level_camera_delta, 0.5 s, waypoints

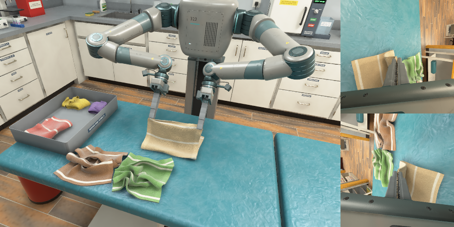R -69 590 851, -20 74 -64, 23 67 71, 3. L 146 592 776, -22 75 -63, -24 -67 -71, 4. Base. Camera 724, 1 56 83, 100 -3 0

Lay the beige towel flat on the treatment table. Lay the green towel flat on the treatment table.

R520560560498501501498 L520560550498500501498 B500501500
